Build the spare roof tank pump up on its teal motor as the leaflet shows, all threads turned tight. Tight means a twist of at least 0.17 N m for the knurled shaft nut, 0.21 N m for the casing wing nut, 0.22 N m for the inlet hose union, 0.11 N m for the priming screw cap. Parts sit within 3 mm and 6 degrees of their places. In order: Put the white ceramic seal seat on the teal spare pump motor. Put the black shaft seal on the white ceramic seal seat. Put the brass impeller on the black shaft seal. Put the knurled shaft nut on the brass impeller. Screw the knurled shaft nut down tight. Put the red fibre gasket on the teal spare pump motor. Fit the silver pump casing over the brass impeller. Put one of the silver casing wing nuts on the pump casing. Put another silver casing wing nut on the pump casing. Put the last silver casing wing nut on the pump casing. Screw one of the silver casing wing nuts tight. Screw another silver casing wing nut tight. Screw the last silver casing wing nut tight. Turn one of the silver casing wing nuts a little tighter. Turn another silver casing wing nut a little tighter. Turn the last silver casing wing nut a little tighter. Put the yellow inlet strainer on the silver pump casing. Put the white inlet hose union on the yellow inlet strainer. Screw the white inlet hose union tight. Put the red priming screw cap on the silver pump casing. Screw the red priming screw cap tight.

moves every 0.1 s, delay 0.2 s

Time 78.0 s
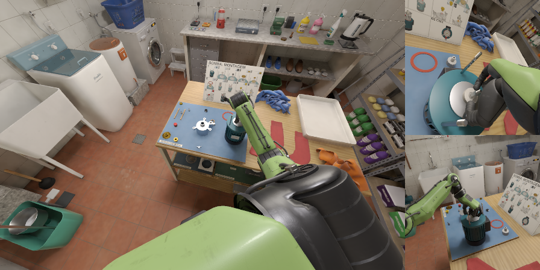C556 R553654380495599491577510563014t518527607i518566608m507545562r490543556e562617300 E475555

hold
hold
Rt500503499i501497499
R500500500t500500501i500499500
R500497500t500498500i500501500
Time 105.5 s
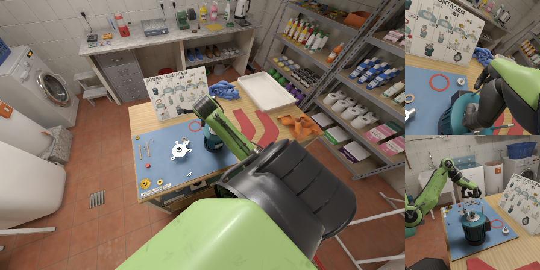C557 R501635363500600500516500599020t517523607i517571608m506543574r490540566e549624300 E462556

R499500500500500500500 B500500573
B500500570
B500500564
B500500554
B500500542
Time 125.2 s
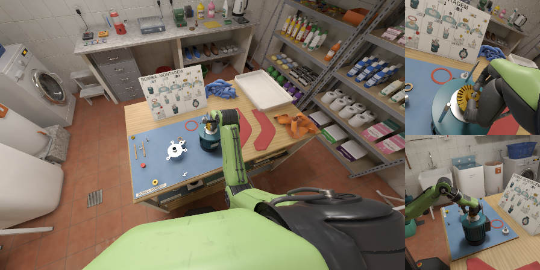C558 R510649361483599500499500600009t517530606i518563608m506544563r490543556e531631270 E492557

Rt500495501i500504499
Rt499493501i499507499m500500502r500499502
Rt499496500m500499506r500499505
Rt499497500m500499507r500498506
Rt500499499m500499507r500499506
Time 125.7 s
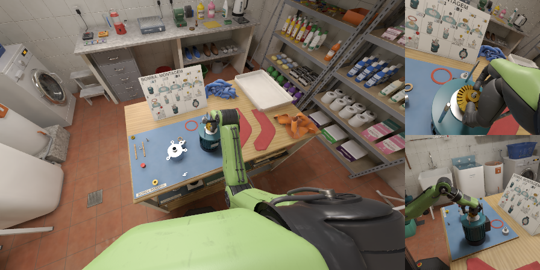C558 R510649361483599500499500600018t517524607i517569608m506544565r490542557e531631270 E492557

Rm500500505r500499505
R500499500i500499500
R500495500
R500488500m500500501
R500480500
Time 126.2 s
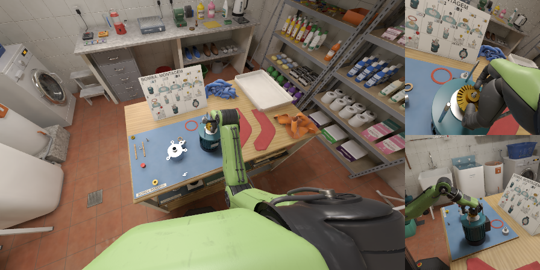C558 R510648360483599500499500600020t517522606i517571608m506543573r490540566e531631270 E492557

R500475500
R500473500
R500479500
R500489500
hold
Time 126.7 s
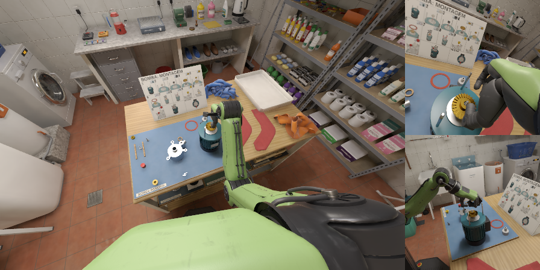C558 R511637361483599500499500600020t517522606i517571608m506543574r490540566e530629275 E492557

hold
hold
R500501510502499499500
R500501522505498498500
R501502530509497497500
R501504534514497497500
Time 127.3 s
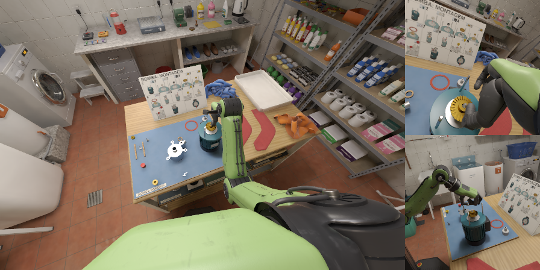C558 R511635362484599501499499600020t517522606i517571608m506543574r490540566e530628277 E492557

R501504536516497497500
R501504539515498497500
R501504543507498496500
R501505546497498495500
R501504543490499495500
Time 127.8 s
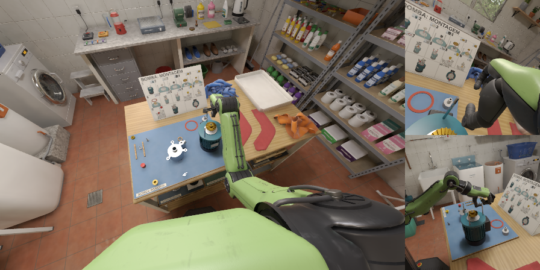C558 R511637382488597522493477597020t517522606i517571608m506543574r490540566e532626282 E492557

R501503537487499495500
R501501531488499496500
R501500527491498496500
R501500521494498497500
R501500516497499498500
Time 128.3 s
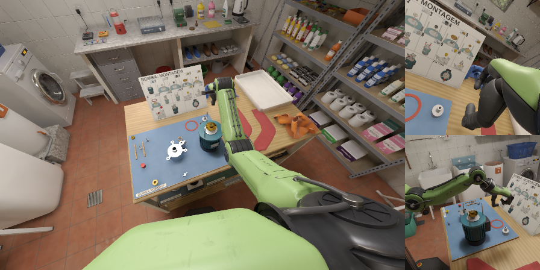C558 R512639402496600506488494599020t517522606i517571608m506543574r490540566e530609305 E492557

R501500509
hold
R500500500
hold
hold
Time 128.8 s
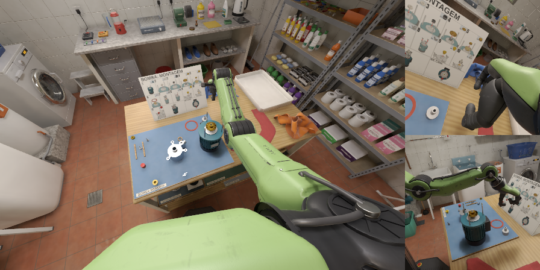C558 R512640409500600500486500599020t517522606i517571608m506543574r490540566e530598313 E492557

hold
B500500506
B500500517
B500500530
R498500500 B500500542
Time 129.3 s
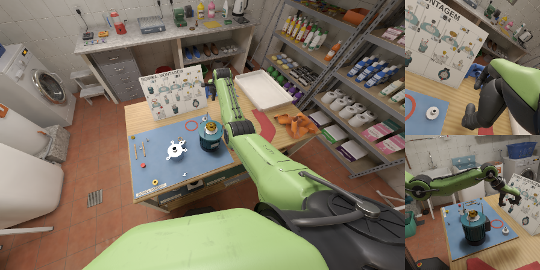C558 R512640409500600500486500599020t517522606i517571608m506543574r490540566e529598313 E492557

R497500500500499499500 B500500552
B500500561
R499500500500500500500 B500500568
B500500573
B500500576
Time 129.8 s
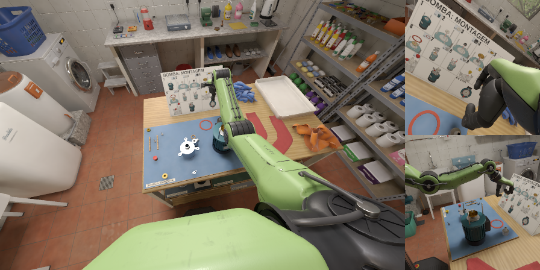C558 R512640409500600500485500599020t517522606i517571608m506543574r490540566e529598313 E492557

B500500578
B500500578
B500500575
B500500570
B500500563
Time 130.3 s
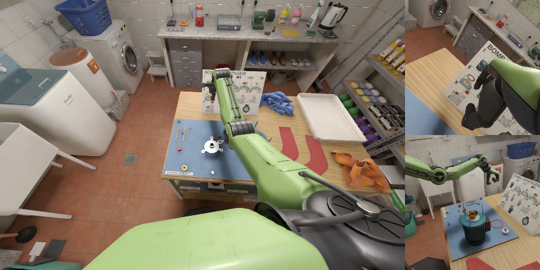C558 R512640409500600500486500599020t517522606i517571608m506543574r490540566e529598313 E492557

B500500555
B500500546
R501499500 B500500535
B500500523
B500500510
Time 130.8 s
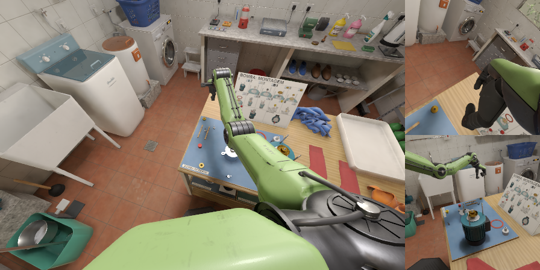C558 R512640409500600500486500599020t517522606i517571608m506543574r490540566e530598313 E492557

R502500499
hold
hold
hold
hold
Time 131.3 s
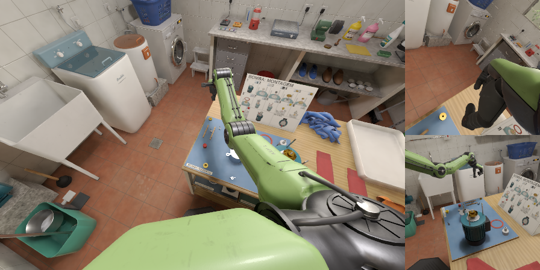C558 R512640409500600500486500599020t517522606i517571608m506543574r490540566e530598313 E492557

R500501500500500500500
R500504500e500504500
R501510500e500510500
R500516500e500517500
R500521500e500521500
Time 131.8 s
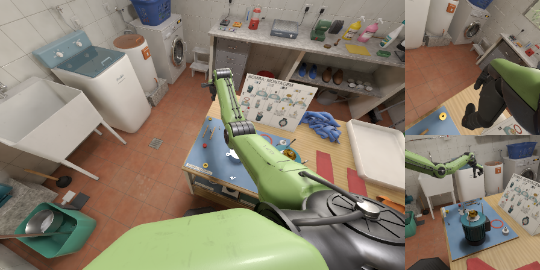C558 R512640409500600500486500599020t517522606i517571608m506543574r490540566e530598313 E492557

R500525500e500522500
R500526500e500521500
R500523500e500521500
R500521500e500521500
R500520500e500521500
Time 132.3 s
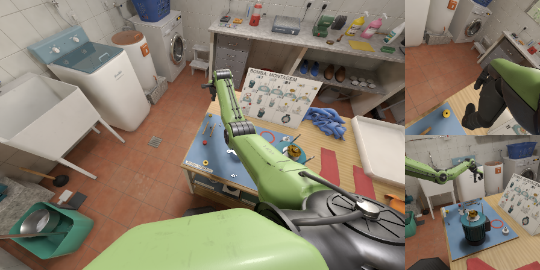C558 R512641409500600500486500599020t517522606i517571608m506543574r490540566e530598313 E492557

R500521500e500521500
R500520500e500521500
R500520500e500521500
R500520500e500521500
R500520500e500521500
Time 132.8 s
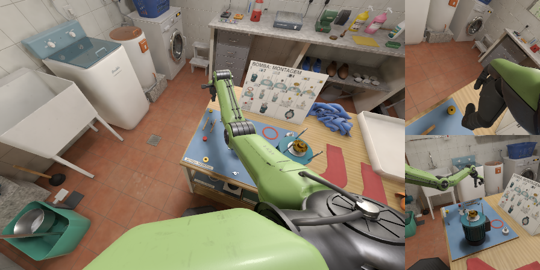C558 R512642409500600500486500599020t517522606i517571608m506543574r490540566e530598313 E492557

R500521500e500521500
R500521500e500521500
R500521500e500521500
R500520500e500521500
R500519500e500521500
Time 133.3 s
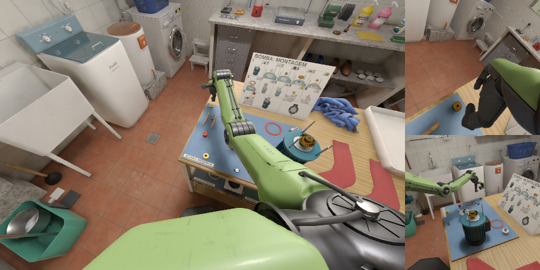C558 R512641409500600500486500599020t517522606i517571608m506543574r490540566e530598313 E492557

R499516500e500521500
R499511500e500516500
R500505500e500508500
R500501500
hold
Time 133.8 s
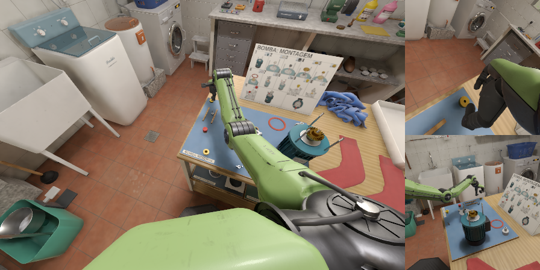C558 R512640409500600500486500599020t517522606i517571608m506543574r490540566e530598313 E492557

hold
hold
E494498
E473492
E442484
E411475
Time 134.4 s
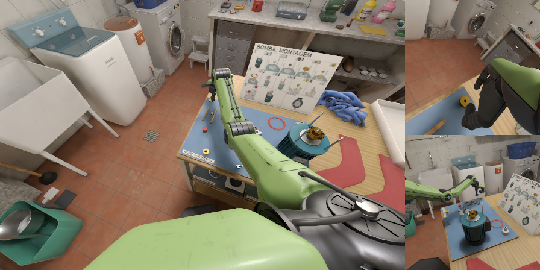C557 R510640409500600500485500599020t517522606i517571608m506543574r490540566e529598314 E491557

E394470
E396471
E419477
hold
hold
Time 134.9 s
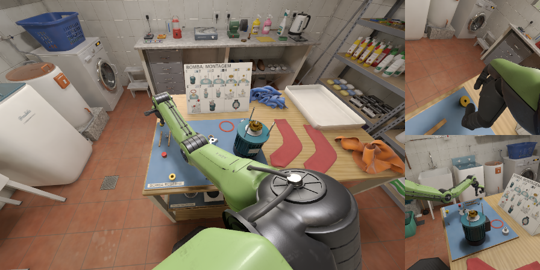C550 R428642393500600500442500581020t517522606i517571608m506543574r490540566e488600317 E464549

hold
hold
hold
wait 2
R499509505500501500500
R499518510
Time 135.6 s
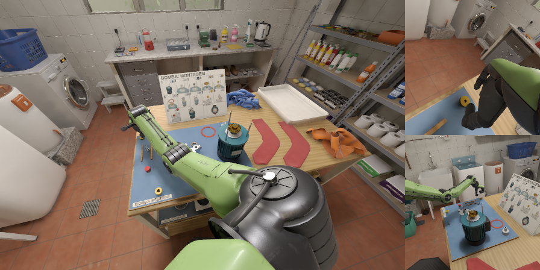C548 R410643384500600500433500574020t517522606i517571608m506543574r490540566e478601315 E457547

R499522508500501500500
R500523503
R500519500
R501515499
R500509500
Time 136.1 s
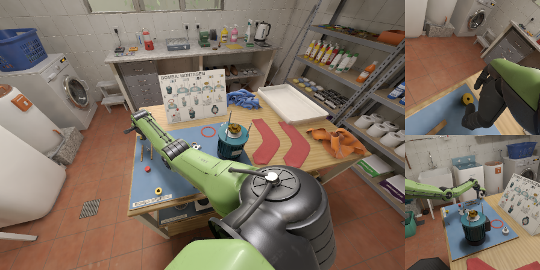C548 R410652386500600500434500575020t517522606i517571608m506543574r490540566e477597317 E457547

R500506500
hold
hold
Rt500504500i500496500
Rt500505500i500495500
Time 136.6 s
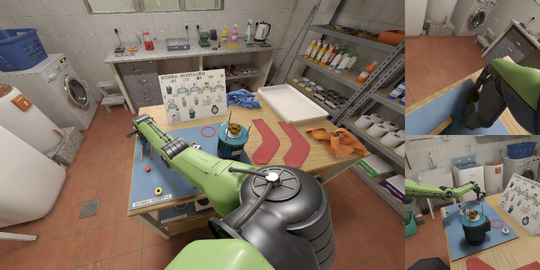C548 R410656386500600500434500575020t517522606i517571608m506543574r490540566e477597317 E457547

hold
Ri501495500
Rt501502500i501495500
Ri501495500
Rt500499500i500499500
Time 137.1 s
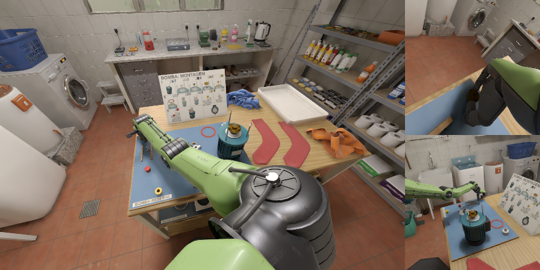C548 R410656386500600500434500575012t517527606i518565608m506543574r490540566e477597317 E457547

R500501500t500502499i500498498m500500499r500500499
Rt500504498i501496497m500500497r500500497
Rt500505498i501495498
Rt500505498i501493498m500500497r500500497
Rm500500497r500500497
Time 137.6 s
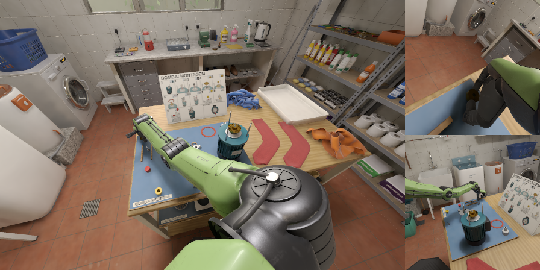C548 R410656386500600500434500575010t518528606i518563607m506543572r490540564e477596317 E457547

Rt500505498m500500497
Rm500500497r500501497
hold
R500500500m500500497r500501497
R500495500
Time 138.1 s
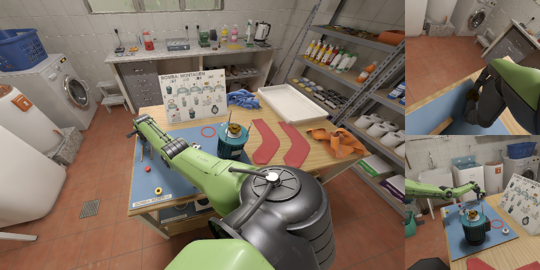C548 R410656386500600500434500575010t518529606i518563608m506543568r490541559e477597317 E457547

R500488500m500500497r500501498
R500477500503500503500
R501470499506500505500
R502471498509500508500m500501499r500501499
R502474498511500510500
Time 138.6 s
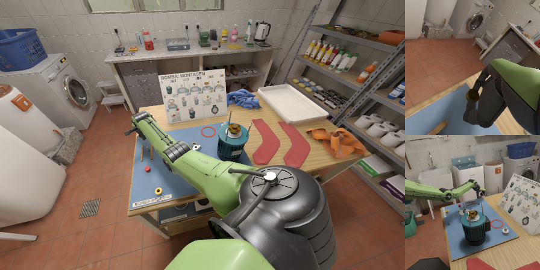C548 R410649386497600503434496575010t518529606i518564608m506543564r490542557e478600316 E457547

R501477498512500511500
R501477498513500511500
R501478498513500511500
R502476498513500511500
R502471498512500511500
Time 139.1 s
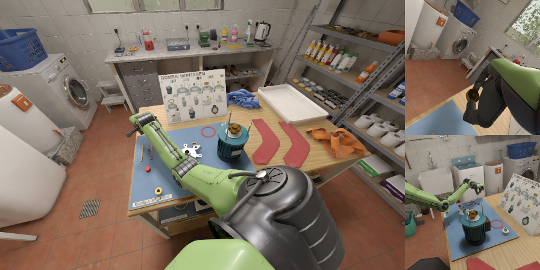C548 R410635386479595524437468571010t518529606i518564608m506544563r490543556e486613308 E457547

R501464498511500510500
R500457499507500507500
R500453499503500503500
R500450500
R500450500499500499500
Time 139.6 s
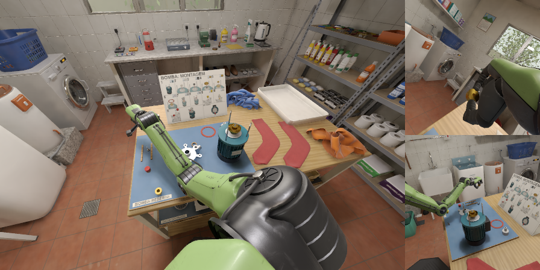C548 R410616386464584540444446563010t518529606i518564608m506544563r490543556e490618304 E457547

R499449500497500497500
R499449500496500497500
R499449500
R500451500499500499500
R500458500
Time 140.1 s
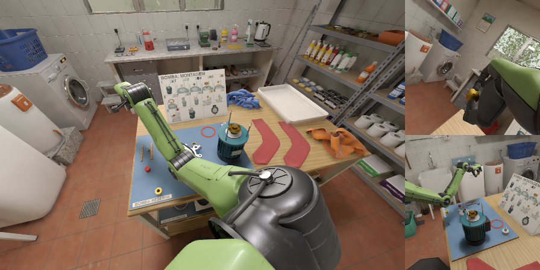C548 R410589386466586537443450565010t518529606i518564608m506544563r490543556e482607312 E457547

R500468500
R500483500
hold
R500500500
hold
